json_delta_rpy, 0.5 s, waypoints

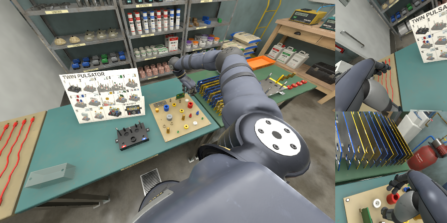R 480 -530 83, 0 -1 -100, -90 -44 0, 38, tips 15 20 124, 24 73 126, 6 73 125, -10 40 66, -21 39 60. L 573 265 348, 0 0 -100, -100 0 0, 96, tips 15 12 123, 21 -106 124, 4 -106 125, -13 -107 122, -28 -104 102. Base. Head -39 51. Camera 109 -48 605, 49 -39 -78, -63 -78 0

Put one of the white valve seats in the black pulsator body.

{"right": {"position": {"x": -1.8, "y": 1.6, "z": -66.2}, "rotation": {"roll": 0.1, "pitch": -0.6, "yaw": 0.0}, "grip": 0.31, "thumb": {"thumb_x": 0.0, "thumb_y": 4.0, "thumb_z": 0.0}, "index": {"index_x": -0.1, "index_y": -2.9, "index_z": -0.6}, "middle": {"middle_x": 0.0, "middle_y": -2.6, "middle_z": 0.0}, "ring": {"ring_x": 0.0, "ring_y": 1.0, "ring_z": -0.5}, "little": {"little_x": 0.2, "little_y": 0.0, "little_z": -0.1}}, "left": {"position": {"x": 0.2, "y": 0.1, "z": -0.2}}, "base": {"forward": -0.1, "left": 0.0, "turn_left": 0.0}, "head": {"pan": 0.2, "tilt": 0.0}}
